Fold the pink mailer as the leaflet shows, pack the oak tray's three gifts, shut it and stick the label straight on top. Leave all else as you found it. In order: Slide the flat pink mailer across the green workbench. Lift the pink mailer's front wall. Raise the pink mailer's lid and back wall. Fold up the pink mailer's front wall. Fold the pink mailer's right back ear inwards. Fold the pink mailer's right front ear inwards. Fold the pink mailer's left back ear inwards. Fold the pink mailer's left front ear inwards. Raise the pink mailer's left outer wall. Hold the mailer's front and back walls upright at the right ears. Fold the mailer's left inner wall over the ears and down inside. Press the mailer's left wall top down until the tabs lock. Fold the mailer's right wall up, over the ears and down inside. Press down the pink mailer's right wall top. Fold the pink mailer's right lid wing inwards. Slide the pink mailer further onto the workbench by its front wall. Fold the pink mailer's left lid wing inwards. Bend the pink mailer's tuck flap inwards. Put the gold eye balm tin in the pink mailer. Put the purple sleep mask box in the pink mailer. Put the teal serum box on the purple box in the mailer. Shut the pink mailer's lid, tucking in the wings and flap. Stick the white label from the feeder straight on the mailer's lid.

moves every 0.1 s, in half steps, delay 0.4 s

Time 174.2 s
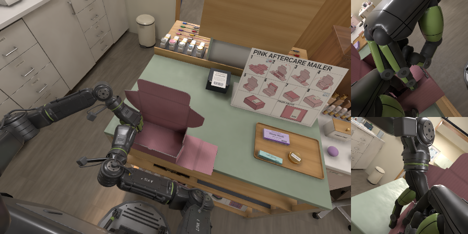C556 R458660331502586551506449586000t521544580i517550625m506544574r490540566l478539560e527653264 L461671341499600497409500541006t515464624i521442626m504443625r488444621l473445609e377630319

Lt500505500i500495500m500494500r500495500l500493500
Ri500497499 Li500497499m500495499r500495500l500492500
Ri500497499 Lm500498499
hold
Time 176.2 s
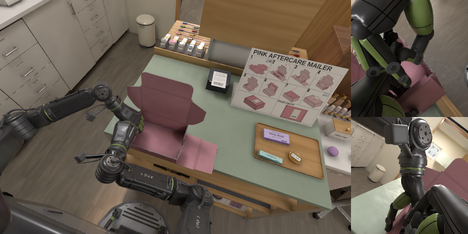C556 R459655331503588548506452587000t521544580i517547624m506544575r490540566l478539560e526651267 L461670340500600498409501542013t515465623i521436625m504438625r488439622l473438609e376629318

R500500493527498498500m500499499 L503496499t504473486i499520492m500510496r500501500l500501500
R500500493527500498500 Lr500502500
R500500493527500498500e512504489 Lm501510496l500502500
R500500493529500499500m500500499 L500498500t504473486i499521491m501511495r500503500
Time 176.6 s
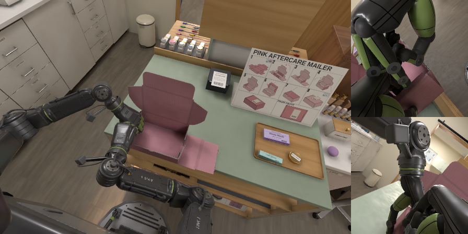C556 R459655331503582557505443582000t521544580i517548624m506545576r490540566l478539560e528652265 L461670340500600499409501542003t515458621i521439624m504440624r488441622l473439609e376629318

R502500494529498499500 L502500501r501506498l500502500
R502500494520498498500
hold
hold
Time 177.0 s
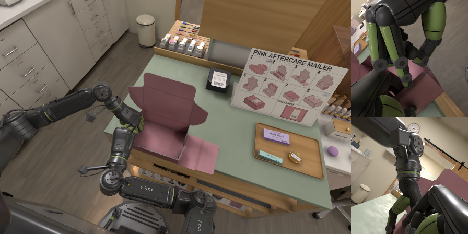C556 R458655331504568573504427568000t521544580i517548624m506544575r490540566l478539560e530653262 L461670340500600500409501542003t515458622i520440624m504441624r487442622l473441609e376629318

hold
hold
hold
R502498497 L500496493
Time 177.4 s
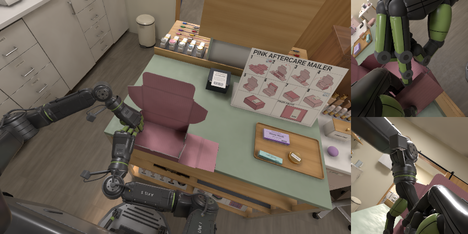C556 R458655331504561579503421561000t521544580i517548624m506544574r490540566l478539560e531654260 L461670341500600499409500542003t515459622i519440624m504442624r488443622l473442609e376629319

hold
hold
hold
R505500496 L501500498t503476488i501517493m500509496r500504498
R509502496 L501502498t501482493i502514495m500507498r500503499
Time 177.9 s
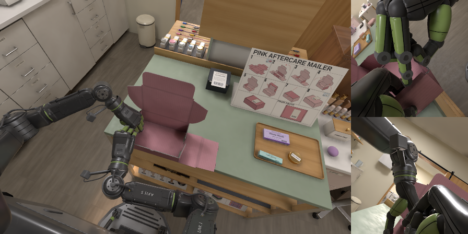C556 R459655331504562579503421562000t521544580i517548624m506544574r490540566l478539560e531654260 L461670340500600500410500543003t515459622i519440624m504442624r488444622l473442609e376629318

R511502497 L502504497t501487495i502511496m501506498
R509502496 Lt500490497i501509497m501505498r500502499
R509504496 L501500498t499491497i499508497m501504498
R509504496 Lt499492498i499509497m500503499r500501499
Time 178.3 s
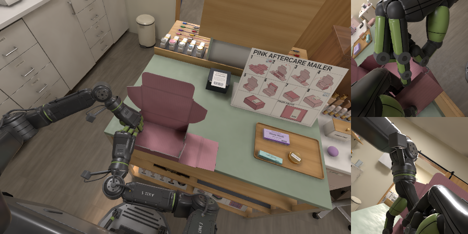C556 R459655331504562579503421562000t521544580i517548624m506544574r490540566l478539560e532654260 L461671340500600499409500542003t515459622i520440624m503442624r488444621l473442609e376630318

R507508497 Lt499493498
R504512498 Lt499494498i500508497m500502499r500500499
R501516498e502500501 Li500507498r500499500
R501516498e502500501 Lt499494498
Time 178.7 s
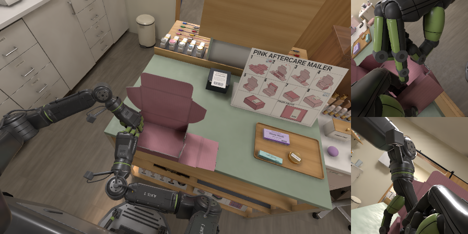C556 R461656330504562579503421562000t521544580i517548624m506544574r490540566l478539560e534654259 L461671340500600500409500542005t515461623i521440625m504442625r488444621l473442609e376630318

R501514498e499500497 Lt499495498i499506498m500501499
R500514496e499502494 Lt499494498m500502499l500501500
R499510497
R501508498 Lm500502500
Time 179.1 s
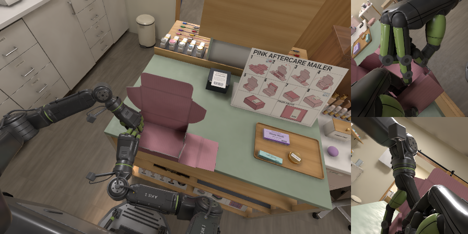C556 R462660330504561579503421561000t521544580i517548624m506544574r490540566l478539560e534654258 L461671340500600500409500542005t515461623i521440625m504442625r488444621l473442609e376630318

Rt500499501 Li500506498
Rt500498501 L501500498
Ri501497499
Ri501496499
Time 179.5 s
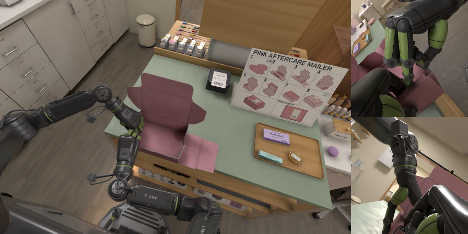C556 R462661330504561579503421561000t521545580i517550625m506544574r490540566l478539560e534654258 L461671340500600500409500542005t514462623i520440625m504442625r488443621l473443609e376630318

R500500500496500500500
R499490502488498500500t500498501
R498480503483498501500t500498501i500495498
R499476502483498501500t500499500
R496480500488498500500t500501500i500499500
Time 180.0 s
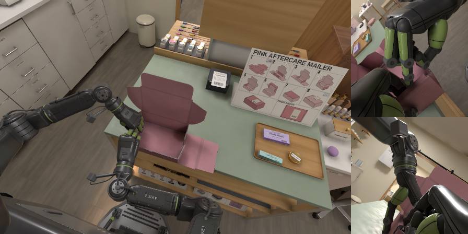C556 R462661330504562579503421562000t521545580i517550625m506544574r490540566l478539560e534654258 L461671340500600500409500542005t514462623i521441624m504442625r488443621l473443609e376630318

R496486500493500500500i500502501
R496494500497500501500
R498506499i500502501
R501516498
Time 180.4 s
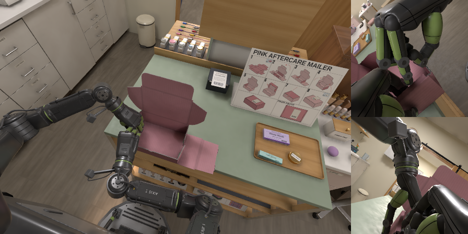C556 R461658331503570571503429570000t521543581i518545623m506544574r490540566l478539560e534653260 L461671340500600500409500542005t514462623i521441624m504442625r488443621l473443609e376630318

R502518497
R502518497e504500498
R502520497
R503520499i500498499
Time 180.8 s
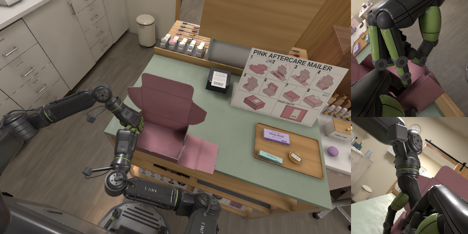C556 R460658331502572569503431572000t521544581i518548625m506544574r490540566l478539560e533653260 L461671340500600500409500542005t514462623i521441624m504442625r488443621l473443609e376630318

R504518500i500496499
hold
Ri500495498
hold
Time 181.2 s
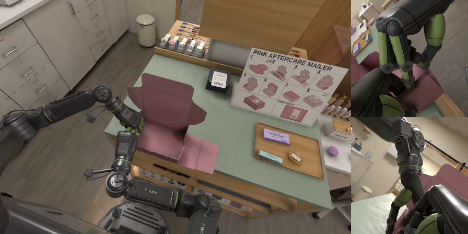C556 R460660330502571570503430571000t521544581i517552626m506544574r490540566l478539560e533653260 L461671340500600500409500542005t514462623i521441625m504442625r488443621l473443609e376630318

R509518501i501492497 Lt501494499m500502499
R511520502i502488496 L501502498
R511524502i501490497 L501506498
R512528503 L501508498
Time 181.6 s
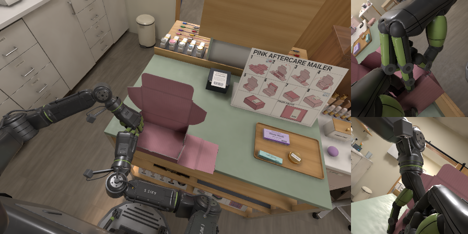C556 R459661331502571571503429571000t521544581i516553626m506544574r490540566l478539560e533653260 L461671340500600500409500542005t514462623i521441625m504442625r488443621l473443609e376630318

R514530504i502489496 L501508498
R514532504i502489497 L501510498
L501510498
hold
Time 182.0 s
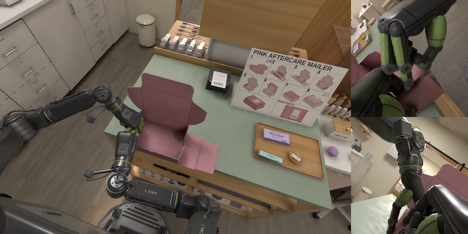C556 R459661331501570571503429570000t521544581i516553626m506544574r490540566l478539560e533653259 L461672340501600500409501542005t514462624i521441624m504442625r488443621l473443609e376630318

Ri501487496
Ri501486495
Ri502485495
R516530505
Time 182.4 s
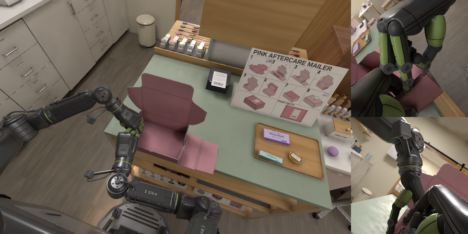C556 R460661331501570572503428570000t521544581i517554626m506544574r490540566l478539560e534653259 L461672340501600500409501542005t514462624i521441624m504442625r488443621l473443609e376631318

Ri503484494
Ri503482494 Lt501497499i500503499m500501500
Ri503482493 L500502500t500499500i500501500m500501500
Lt500501500i500499500m500499500r500499500l500499500
Ri503482493 L502500501
Ri503483493
Ri502483493
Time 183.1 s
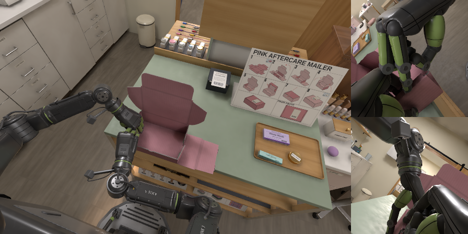C556 R460661331501570572503428570000t521544581i516553626m506544574r490540566l478539560e534653259 L461672340501600500409501542006t514462624i521441624m504442625r488443621l473443609e376631318

Ri502481492
Li500501500
hold
Li500502500
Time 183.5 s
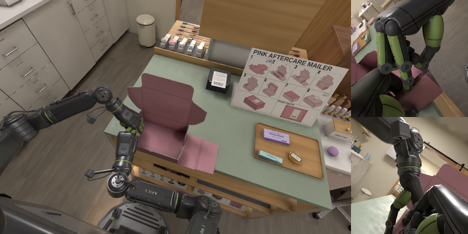C556 R460661331501570572503428570000t521544581i518551625m506543574r490540566l478539560e534653259 L461673340500600499409500542008t514463624i521439625m504441625r488442621l473442609e377631318

Ri504480492m499500501 Li500502499m500501499
Li500502499
Ri505479491 Li500502499
Lm500501500
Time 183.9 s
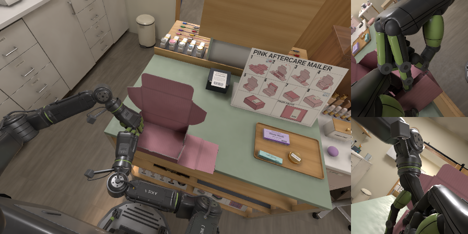C556 R460661331501570572503428570000t521544581i517550625m506543574r490540566l478539560e534653259 L461673340500600499409500542008t514463624i521439625m504441625r488442621l473442609e377630318

R513532499 Lt501496500i500498501m500499501r500504501l499504500
R511520497 Li500497501m500498501
R511506497i505480491 Lt501499500m500499500r500502500
R508494495i504482492m501501500e500496507 Lt501495498i500502499m500502499r500500499l500496500
R505484489498502499500i504483491m501500500e500496507 Lt501489495i500506498m500504498
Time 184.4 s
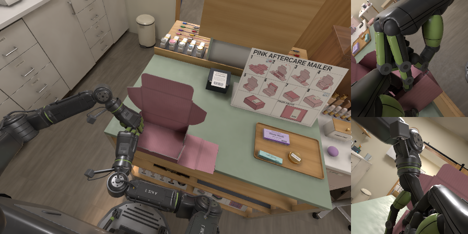C556 R460661331501569572503428569000t521544581i517549625m505543575r490540566l478539560e534653259 L461673340500600499409501542008t514463624i521439624m504441625r488442621l473442609e377631318

R502478475503502499500t500501500i504485492e498500499 Lt501485494i500509498m500505499r500501499
R501478461508502498500i503489494e499506490 Lm500504499r501503499l501500500
R501486449513504499500i500501500e499512478 Lt500487495
R503498443517506499500i499505502e502516471 Lm500504498
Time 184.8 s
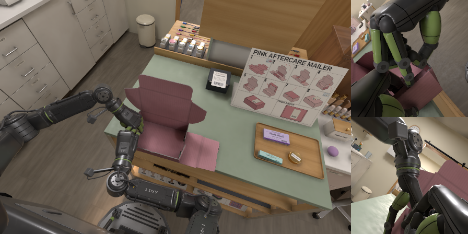C556 R461659331502571570503430571000t521543581i518541622m506544575r490540566l478539560e534653260 L462673340500600499410500543006t516460624i521437625m504440625r487443622l472443609e377631318

R507516448517506499500i499507503
R513534461517506499500i498508504 L501498498
R514536478514504500500i499507503
R513532491510502499500
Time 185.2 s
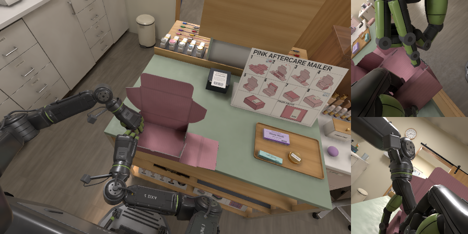C556 R461656323504566575504425566000t521543581i519537620m506543575r490540566l478539560e534655256 L461673340500600499409500542004t516459623i521438625m504441625r488444622l473442609e376630318

R510522504506502499500
R509510513
R508502517
R507498516
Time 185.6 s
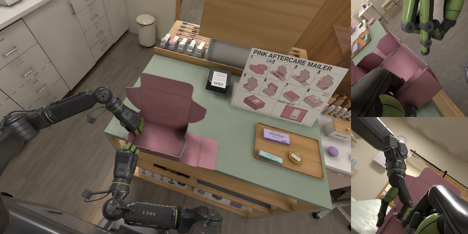C556 R463662316507557582505418557000t521544580i517547624m506543575r490540566l478539560e535657250 L461673340500600499409500542004t516459623i521439625m504441625r488444622l473442609e376630318

R504500509
Ri499501500
R501500498
hold
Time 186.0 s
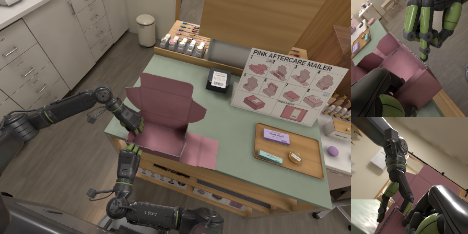C556 R465664319508556583506417556000t521544580i518547624m506543575r490540566l478539560e536657251 L461673340500600500409500542004t516459623i521439625m504441625r488444621l473442609e376630318

R504494498i499502501
R514472492496496500500i499503501e524486508
R528446489490490501500i499502501e547472508
R554436496485484502500e581450503
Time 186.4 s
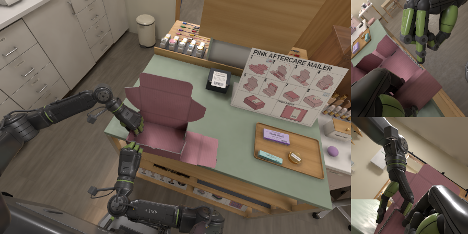C556 R465664320508556582506417556000t521544580i517547624m506543575r490540566l478539560e536657251 L461673340500600500409500542004t516459623i521439625m504441625r488444621l473442609e376630318

R580440508481478500500i500499500e610424494 L501498498500502500500
R600454518479476499500e631398476
R613472524481476500500i500499500e627382452 L502498497502504501500
R617486529484478499500e613378434 L500498496502504501500
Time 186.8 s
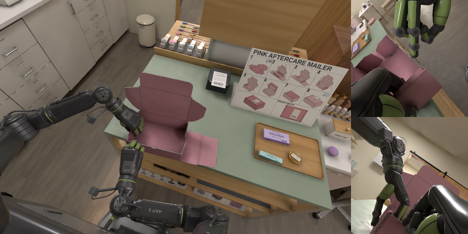C556 R469657319504560580503420560000t521544580i517550625m506543575r490540566l478539560e546651252 L461673340500600499409501542004t516459623i521438625m504441625r488444621l473442609e376630318

R615496532485478498500 L499500497500504500500i499508497m501504498
R604502535487482499500 L498500499500504500500
R591508536489484498500 L498500499500506500500
R577514539492486497500
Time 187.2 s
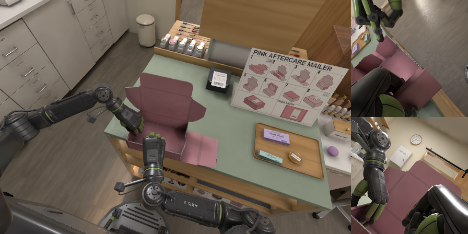C556 R491650323492571570491430571000t521544580i517548625m506543575r490540566l478539560e572627243 L462673340500600500410500544004t516459623i521438625m504441625r488445621l473442609e377630318

R565516536494488498500 L498498499500504500500t499487495m500504499r499500500
R538510522 L498498499500506500500
Li500509497r500501500
hold
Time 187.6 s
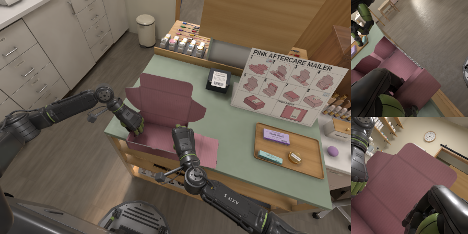C556 R512651331484578561481437575000t521544580i517547624m506543575r490540566l478539560e581613232 L462673340500600499412500547004t516459623i520438625m504442624r488445621l473442609e377630318

hold
hold
hold
hold
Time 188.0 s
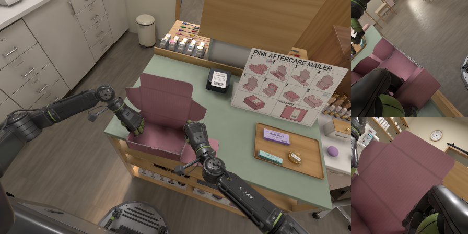C556 R519654335482579559478438576000t521544580i517547624m506543575r490540566l478539560e581612231 L462673340500600499413501549004t516459623i520438625m504442625r488446621l473442609e378630319

R498498499
R497498501
R494498501 L497498498
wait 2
L498498499
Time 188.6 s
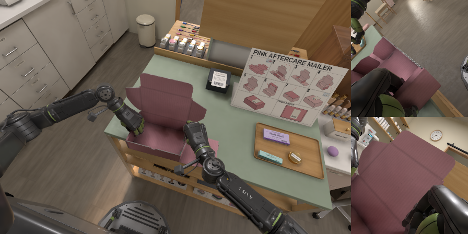C556 R519654335482579559478438576000t521544580i517547624m506543575r490540566l478539560e581612231 L462673340500600499413500549004t516460623i520438625m504442625r488446621l473442609e378630319

hold
Re503488507
Re505474515
Re505468518
Re504464519
